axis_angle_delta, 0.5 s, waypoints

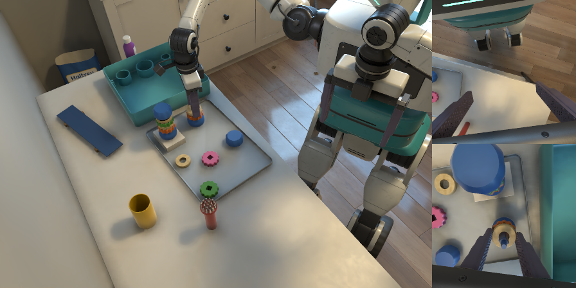R 280 -485 74, 0 0 -100, -61 -80 0, 47. L 305 16 294, 0 0 -100, 0 100 0, 128. Base. Camera 915 126 946, -49 -41 -77, -57 82 -7

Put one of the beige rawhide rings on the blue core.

right position: 0.1 0.0 -0.3; rotation: -0.44 -0.90 -0.04 0.2; gripper: 6.4
left position: 0.0 0.0 0.0
base: 0.0 0.0 0.0
